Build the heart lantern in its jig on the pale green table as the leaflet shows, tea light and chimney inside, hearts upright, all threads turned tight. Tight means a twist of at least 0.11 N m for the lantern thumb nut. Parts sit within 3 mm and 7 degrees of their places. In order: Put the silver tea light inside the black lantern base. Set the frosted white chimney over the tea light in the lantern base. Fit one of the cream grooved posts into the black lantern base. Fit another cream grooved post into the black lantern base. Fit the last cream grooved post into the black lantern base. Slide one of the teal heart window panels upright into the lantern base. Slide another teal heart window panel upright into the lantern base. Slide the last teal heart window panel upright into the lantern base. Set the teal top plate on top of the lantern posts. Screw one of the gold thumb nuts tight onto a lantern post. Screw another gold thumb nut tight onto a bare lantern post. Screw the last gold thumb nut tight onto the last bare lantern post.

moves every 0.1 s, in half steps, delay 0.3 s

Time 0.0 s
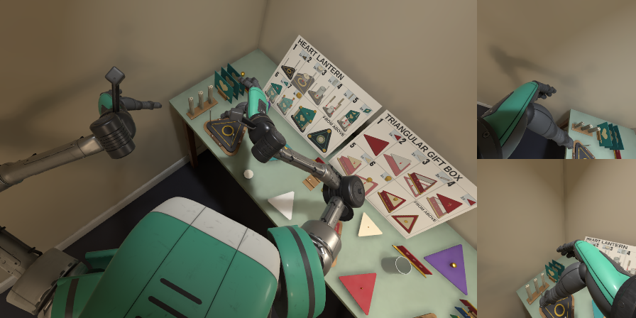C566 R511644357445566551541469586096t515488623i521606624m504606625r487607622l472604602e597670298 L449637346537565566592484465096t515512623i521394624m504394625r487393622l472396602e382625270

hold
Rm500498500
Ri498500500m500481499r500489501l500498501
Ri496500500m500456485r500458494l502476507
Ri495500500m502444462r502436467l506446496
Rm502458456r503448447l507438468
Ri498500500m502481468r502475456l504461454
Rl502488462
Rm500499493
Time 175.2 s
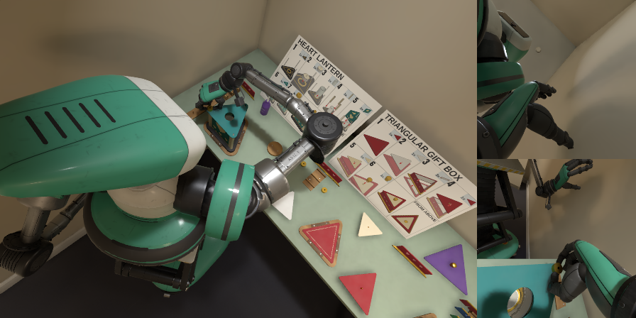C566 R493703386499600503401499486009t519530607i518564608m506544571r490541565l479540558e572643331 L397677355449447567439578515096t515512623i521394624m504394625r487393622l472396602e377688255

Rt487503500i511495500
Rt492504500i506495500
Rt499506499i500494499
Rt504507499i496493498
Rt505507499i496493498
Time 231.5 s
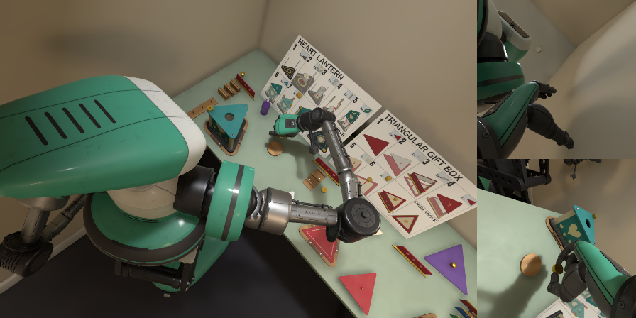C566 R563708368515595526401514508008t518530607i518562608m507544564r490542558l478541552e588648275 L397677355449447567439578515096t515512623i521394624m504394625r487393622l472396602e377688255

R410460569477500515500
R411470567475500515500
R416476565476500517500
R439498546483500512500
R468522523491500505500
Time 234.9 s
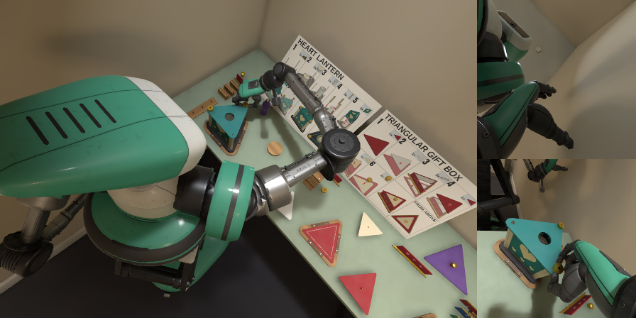C566 R527703393499600501400499506011t518529606i518565608m507544566r490541559l478541554e580641318 L397677355449447567439578515096t515512623i521394624m504394625r487393622l472396602e377688255

Rt493504500i506495500r500500502
Rt499505500i501494500m500500501l500500501
Rt504507499i497493498m500500501r500500501
Rt505507499i495493498l500500501
Rt505505499m500500501r500500501
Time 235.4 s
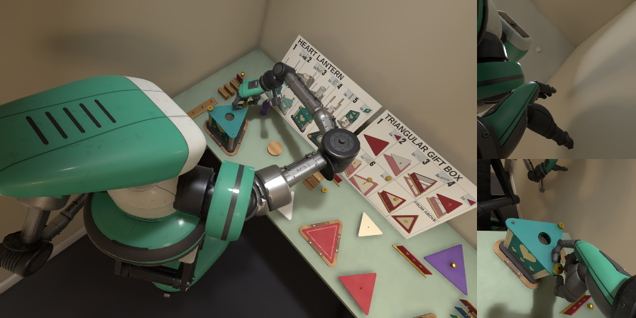C566 R527703393499600501400499506007t505531607i530562608m507544569r490540562l479540556e580641318 L397677355449447567439578515096t515512623i521394624m504394625r487393622l472396602e377688255

Rt505504499i496497499
Rt506503498m500500501
Rt507503498i496497498
Rt508503498i495497498
Rt508503497i494497497l500500501
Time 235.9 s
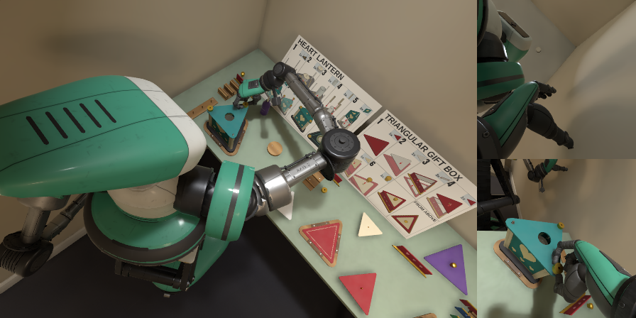C566 R527703393499600501400499506004t508533607i527559608m507544570r490540564l479540557e580641318 L397677355449447567439578515096t515512623i521394624m504394625r487393622l472396602e377688255

Rt508503497i495496497
Rt506504497
Ri499494498
Rt502498500i499501500
Rt502497500i499504500
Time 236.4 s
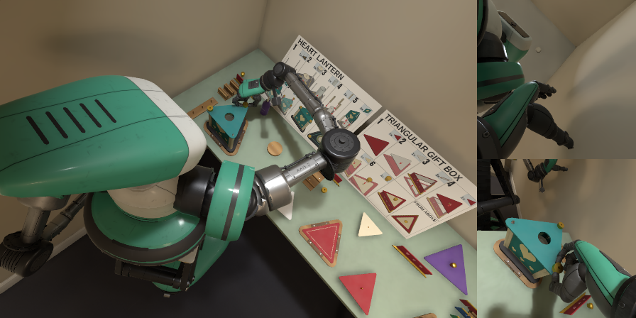C566 R527703393499600501400499506007t517532607i519563608m507544571r490540564l479540558e580641318 L397677355449447567439578515096t515512623i521394624m504394625r487393622l472396602e377688255

Rt500497499r500500501
Rt496498499i504502499
Rt490500500i509499500
Rt487502500i512496500
Rt489504500i508495500
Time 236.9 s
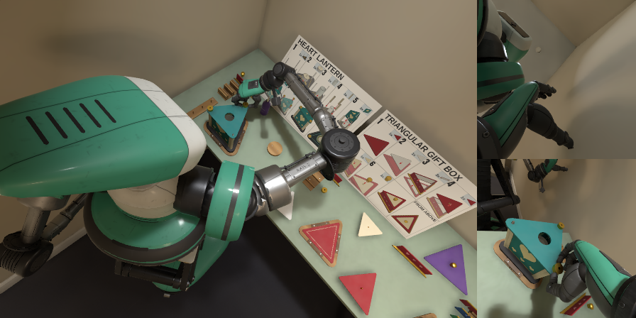C566 R527703393499600501400499506012t519528607i518566608m507544571r490540564l479540558e580641318 L397677355449447567439578515096t515512623i521394624m504394625r487393622l472396602e377688255

Rt496505499i503495499
Rt502507499i498494498
Rt505507499i496493498
Rt505505500
Rt505504499i497496499
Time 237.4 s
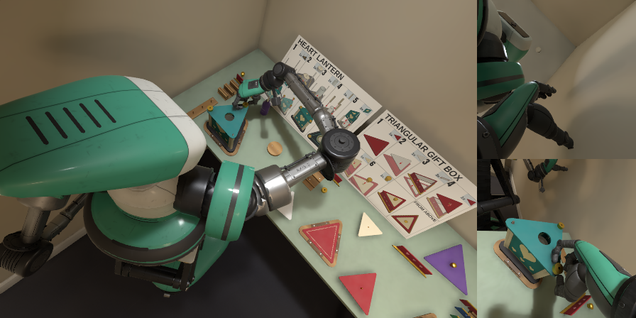C566 R527703393499600501400499506006t506532606i530561608m507544571r490540565l479540558e580641318 L397677355449447567439578515096t515512623i521394624m504394625r487393622l472396602e377688255

Rt505503499i496497499
Rt506503498i495497498
Rt507503498i495497498
Rt508503498i495497498
Rt508503498i495496498
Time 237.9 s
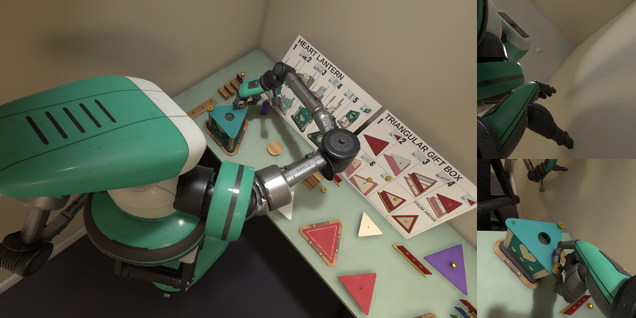C566 R527703393499600501400499506003t509533607i526559608m507544571r490540565l479540558e580641318 L397677355449447567439578515096t515512623i521394624m504394625r487393622l472396602e377688255

Rt508503497
Ri498495498
Rt503499499i499500499
Rt502497499i499503499
Rt501497500i499504500
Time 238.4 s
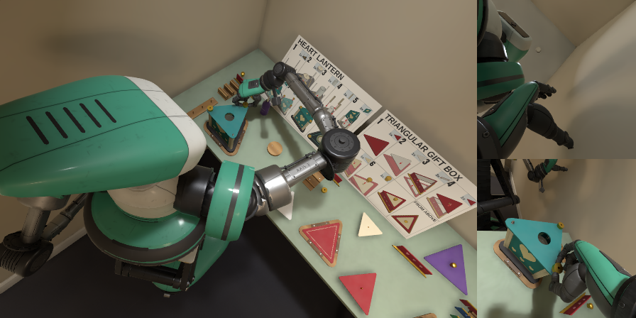C566 R527703393499600501400499506007t517531607i519562608m507544571r490540565l479540558e580641318 L397677355449447567439578515096t515512623i521394624m504394625r487393622l472396602e377688255

Rt498498500i502503500
Rt492500500i507501500
Rt487501500i511497500
Rt487503500i510496500
Rt493504500i505495500
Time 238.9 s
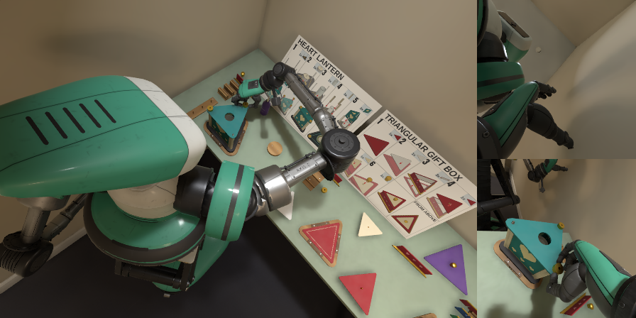C566 R527703393499600501400499506012t518528607i519566608m507544571r490540565l479540558e580641318 L397677355449447567439578515096t515512623i521394624m504394625r487393622l472396602e377688255

Rt500506499i500494499
Rt505507498i497492498
Rt506506499i497494498
Rt505504499i497496499
Rt505503499i496497499
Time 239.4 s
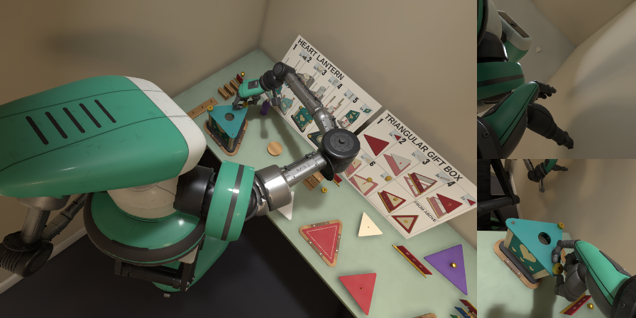C566 R527703393499600501400499506004t506533606i529560608m507544571r490540565l479540558e580641318 L397677355449447567439578515096t515512623i521394624m504394625r487393622l472396602e377688255

Rt506503498i496497498
Rt507503498i495497498
Rt508503498i495497498
Rt508503498i495496498
Rt507503497i495495497
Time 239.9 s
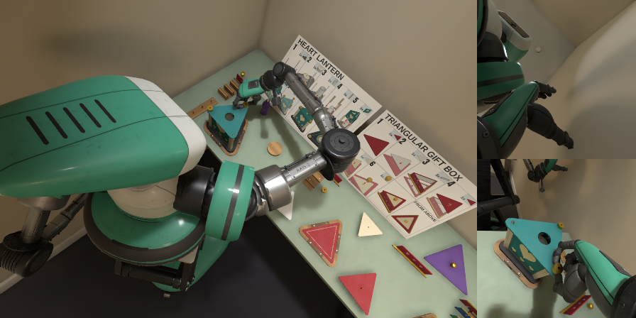C566 R527703393499600501400499506004t510533607i526560608m507544571r490540565l479540558e580641318 L397677355449447567439578515096t515512623i521394624m504394625r487393622l472396602e377688255

Rt506504497
Rt504499499i498499499
Rt502498499i499502499
Rt502497499i500504499
Rt499497500
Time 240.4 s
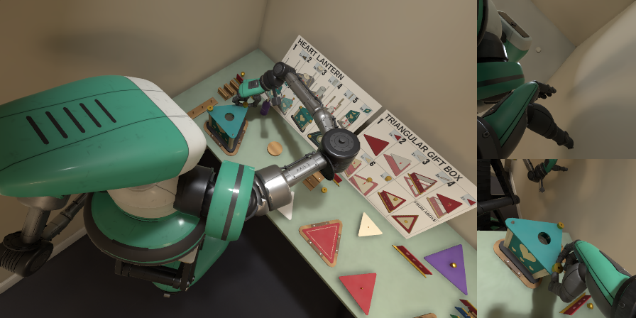C566 R527703393499600501400499506007t518531607i518563608m507544571r490540565l479540558e580641318 L397677355449447567439578515096t515512623i521394624m504394625r487393622l472396602e377688255

Rt494499500i505502500
Rt489501500i510499500
Rt487503500i512496501
Rt491503500i508495500
Rt497505500i502494500
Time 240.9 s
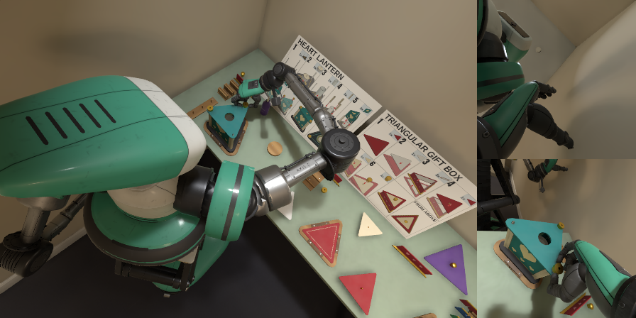C566 R527703393499600501400499506013t516528607i520567608m507544571r490540565l479540558e580641318 L397677355449447567439578515096t515512623i521394624m504394625r487393622l472396602e377688255

Rt503507499i497493498
Rt505508498i496492498
Rt505505499i496495499
Rt505503499
Rt506503498i496497498
